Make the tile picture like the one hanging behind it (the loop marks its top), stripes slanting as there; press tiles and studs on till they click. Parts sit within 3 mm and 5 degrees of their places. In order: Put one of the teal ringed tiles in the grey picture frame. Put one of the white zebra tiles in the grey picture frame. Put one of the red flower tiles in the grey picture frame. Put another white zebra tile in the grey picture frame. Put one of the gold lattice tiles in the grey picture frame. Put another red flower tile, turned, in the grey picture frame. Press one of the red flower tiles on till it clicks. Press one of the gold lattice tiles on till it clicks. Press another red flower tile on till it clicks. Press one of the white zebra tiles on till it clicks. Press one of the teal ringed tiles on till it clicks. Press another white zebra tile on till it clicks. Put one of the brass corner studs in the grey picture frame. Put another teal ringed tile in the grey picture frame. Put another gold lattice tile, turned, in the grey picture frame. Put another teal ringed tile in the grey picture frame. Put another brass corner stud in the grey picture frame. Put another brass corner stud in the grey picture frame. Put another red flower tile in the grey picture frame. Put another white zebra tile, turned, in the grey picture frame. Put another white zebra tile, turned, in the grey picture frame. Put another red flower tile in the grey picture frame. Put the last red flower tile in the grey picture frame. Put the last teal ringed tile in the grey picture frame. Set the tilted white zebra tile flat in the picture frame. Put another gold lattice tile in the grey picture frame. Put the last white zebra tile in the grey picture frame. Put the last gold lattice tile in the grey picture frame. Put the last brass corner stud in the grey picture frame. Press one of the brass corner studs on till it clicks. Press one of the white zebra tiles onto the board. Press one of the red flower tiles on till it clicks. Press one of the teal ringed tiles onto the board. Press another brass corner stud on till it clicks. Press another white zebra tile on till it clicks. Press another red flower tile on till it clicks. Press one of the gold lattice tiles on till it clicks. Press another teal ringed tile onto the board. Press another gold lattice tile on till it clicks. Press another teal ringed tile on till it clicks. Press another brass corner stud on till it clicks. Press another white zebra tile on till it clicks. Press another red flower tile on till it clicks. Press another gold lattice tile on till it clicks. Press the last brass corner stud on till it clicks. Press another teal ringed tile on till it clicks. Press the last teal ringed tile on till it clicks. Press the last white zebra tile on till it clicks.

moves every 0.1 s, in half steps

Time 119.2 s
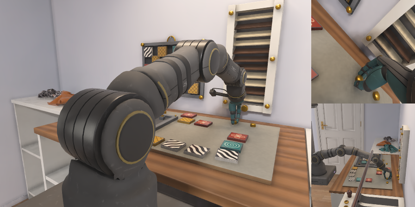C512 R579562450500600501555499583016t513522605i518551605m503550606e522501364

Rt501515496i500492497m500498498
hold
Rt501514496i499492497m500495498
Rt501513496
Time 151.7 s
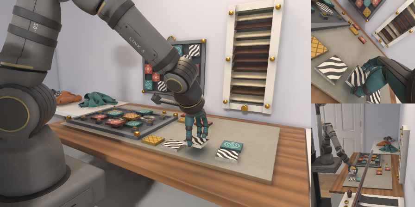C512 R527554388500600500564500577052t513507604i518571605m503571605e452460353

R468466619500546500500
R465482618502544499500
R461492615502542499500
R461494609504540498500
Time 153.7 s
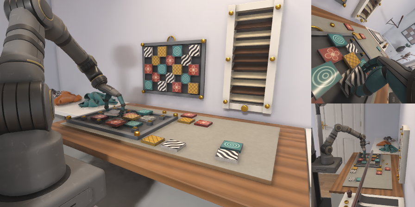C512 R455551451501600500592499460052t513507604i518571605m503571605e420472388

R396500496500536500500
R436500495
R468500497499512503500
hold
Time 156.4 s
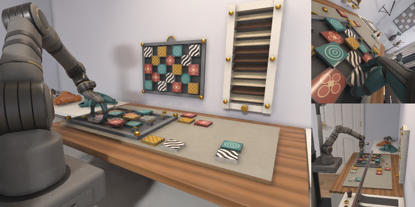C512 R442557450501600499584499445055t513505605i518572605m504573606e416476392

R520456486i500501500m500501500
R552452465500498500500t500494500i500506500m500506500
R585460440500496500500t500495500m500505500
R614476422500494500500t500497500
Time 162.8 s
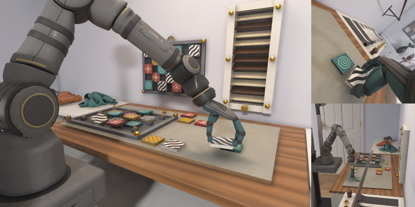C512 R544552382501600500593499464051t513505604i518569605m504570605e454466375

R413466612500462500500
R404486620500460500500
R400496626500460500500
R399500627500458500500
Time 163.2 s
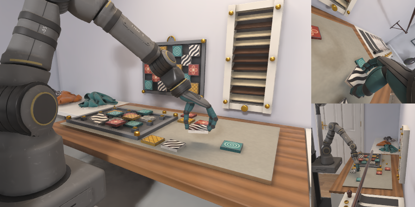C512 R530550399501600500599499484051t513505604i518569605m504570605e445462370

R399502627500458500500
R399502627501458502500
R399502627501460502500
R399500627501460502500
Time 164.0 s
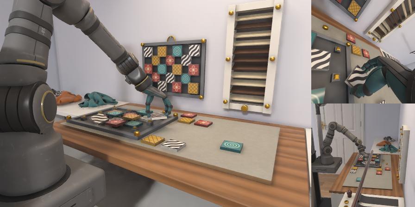C512 R500550437502600500597498526051t513505604i518569605m504570605e437462372

R399500627501460502500
R399500627501460502500
R400500626500460500500
R400502626500458500500
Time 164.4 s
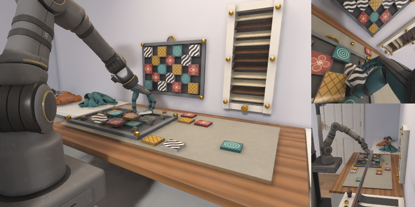C512 R485550455501600500589499545051t513505604i518569605m504570605e434464378

R399502627500458500500
R399502627501458502500
R399500627501458502500
R400500626501460502500
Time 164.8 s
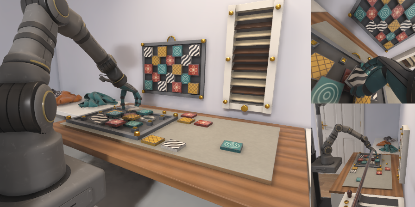C512 R469550474501600500578499563051t513505604i518569605m504570605e432469386

R400500626501460502500
R400500626503460501500
R403502623503460501500
R414500609503464501500
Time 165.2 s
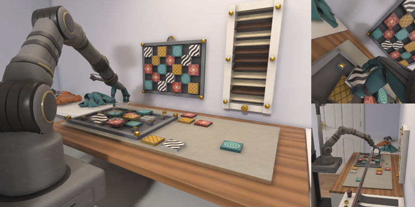C512 R454551493501600500564499577051t513505604i518569605m504570605e432477396

R431500588501470502500
R457500558
hold
hold
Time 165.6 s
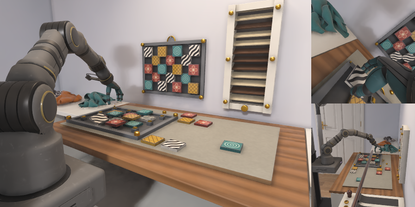C512 R447551502500600500555500583051t513505604i518569605m504570605e432485402

R497498504502498499500
hold
hold
R504514500
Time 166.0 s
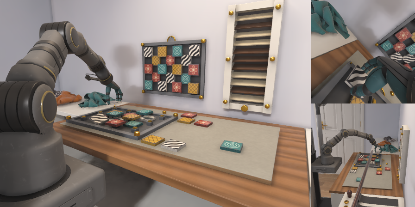C512 R447551503501600501555499584051t513505604i518569605m504570605e432485403

R506530499
R506540499
R504538500
hold
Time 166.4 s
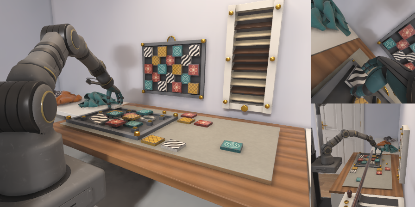C512 R447556503501600501555499584051t513505604i518569605m504570605e431486404

R502512499
hold
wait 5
R503500496
hold
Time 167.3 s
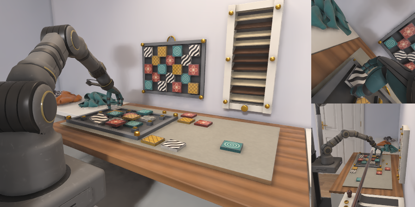C512 R447557503501600501555499584051t513505604i518569605m504570605e431487404

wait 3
Rt500507500i499496500m500498500
R502498499t499500500i500499500m500499500
Rt500499500i500501500m500501500
R504494498t500498500i500502500m500502500
R510474498t500498500i500502500m500502500
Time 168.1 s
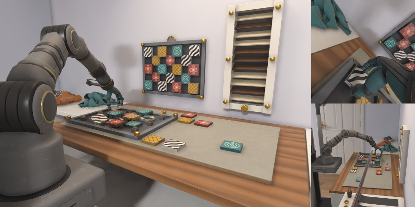C512 R447557502501600501555499584055t514504604i518571605m504571605e431487404

R523454493t499500500i500501500m500501500
R561450484t500495500i500507500m500507500
R600460473t500496500
R635476463500502500500t500498500
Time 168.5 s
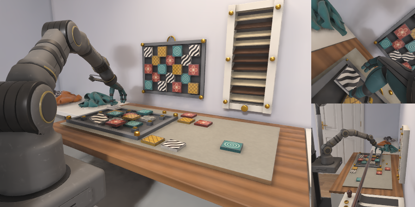C512 R454551501501600501555499584064t513500605i518576605m504576605e434484402

R652488457
R660494456
R662500455500502500500
R662498455
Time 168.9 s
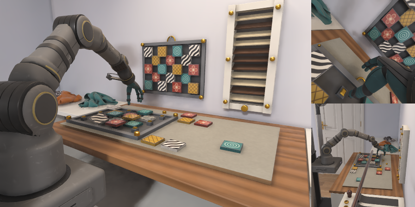C512 R476550495501600501555499583066t513500604i518578605m504578605e445481398

R662500455500502500500
R662500455
R662500455500502500500
R662500455
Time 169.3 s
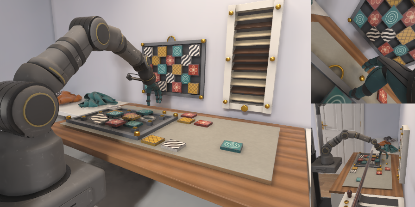C512 R500550489501600500556499583066t513500604i518578605m504578605e457483396

R662500455500504500500
R662502455
R656508455
R636518460
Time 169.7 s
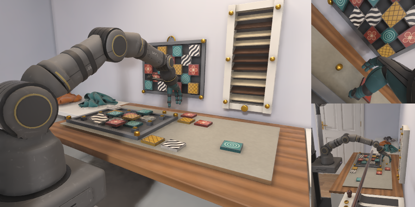C512 R524550483500600500557500582066t513500604i518578605m504578605e469491394

R608526467502502499500
R569524478
hold
hold
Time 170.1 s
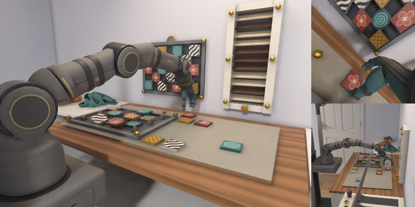C512 R537554478500600501558499581066t513500604i518578605m504578605e475501394

R505502497500500500500
R502500499
hold
hold
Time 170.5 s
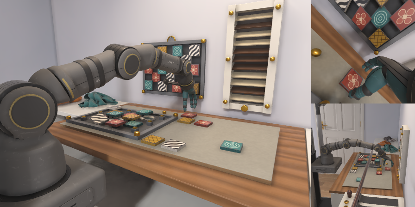C512 R538554478500600501558499581066t513500604i518578605m504578605e476501394

R499516503
R499532503
R499544503
R498546501t499503500i500497500m500497500
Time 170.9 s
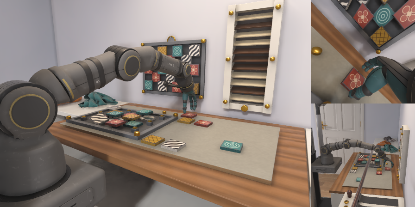C512 R538557479500600501558499581066t513500604i518578605m504578605e476503394

R500534500t499505500i500495500m500495500
Rt500505500i500495500m500495500
Rt500505500i500495500m500495500
Rt500505500i500495500m500495500
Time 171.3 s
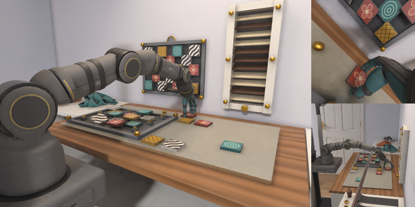C512 R538562479500600501558499581056t513505604i518573605m504573605e476504395

Rt500505500i500495500m500495500
Rt500501500i500499500m499500500
Rt500506500i500497500m500499500
Rt500512500i500493500m500497500
Rt501516499i500491499m500496499
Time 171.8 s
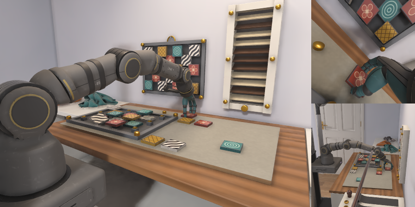C512 R538562479500600501558499581052t513506605i518571605m503571605e476504395

Rt501514499
Rt501515499i499490499m500494499
R500500500
Rm500495500
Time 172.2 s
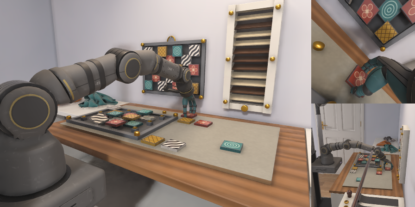C512 R538562479500600501558499581052t513507605i517570605m503571605e476504395

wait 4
R498502501
hold
hold
hold
R497474499
R489448501
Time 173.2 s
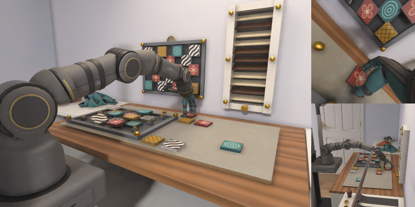C512 R537562479500600501558499581052t512507605i517570605m503571605e476504395

R457426503
R418424503
R378444504500498500500
R356466504
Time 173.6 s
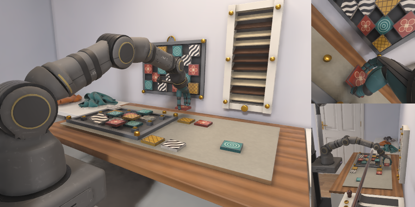C512 R529552480501600501558499582052t512507605i517570605m503571605e471492393

R341486504
R336496504
R334500503
R334502503498498501500
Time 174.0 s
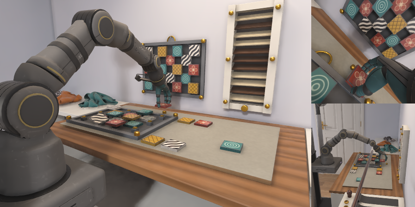C512 R505550480501600501557499582051t512507605i517570605m503571605e458479391

R334502505
R334500505
R334500505500498500500
R334500505501498502500
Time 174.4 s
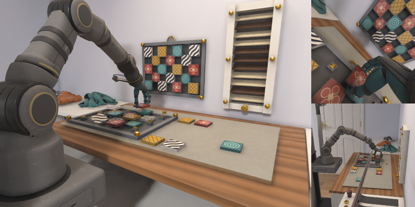C512 R480550481501600501556499583051t512507605i517570605m503571605e444472390

R336500504
R337500506501498502500
R335500507500498500500
R339502505
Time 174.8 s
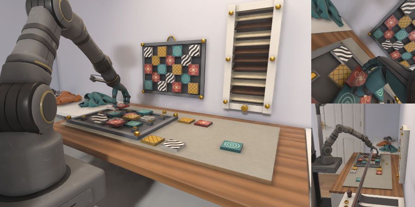C512 R456551482500600501556499583051t512507605i517570605m503571605e432470388

R357500505498498501500
R385500503
R424500503
hold
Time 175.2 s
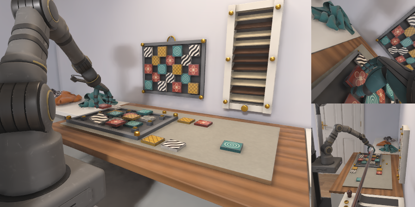C512 R436551483500600500555499583051t512507605i517570605m503571605e424471388

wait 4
R502498499
hold
hold
R504496498
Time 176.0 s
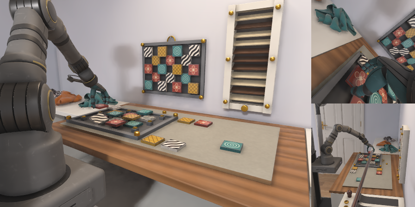C512 R434551483500600500555500584051t512507605i517570605m503571605e423471388

hold
hold
hold
hold
R500516500502498499500
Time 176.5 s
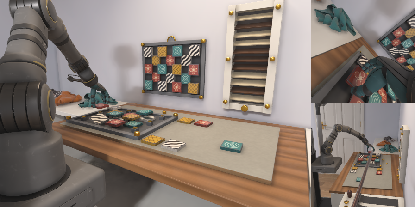C512 R434550483500600500555500584051t512507605i517570605m503571605e424471388

R500532500
R500542500
R500538500
hold
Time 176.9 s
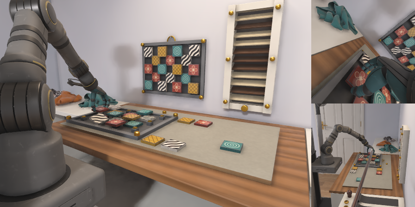C512 R434555483501600501554499584051t512507605i517570605m503571605e422472389

Rt500515499i500491500
R502504499
hold
hold
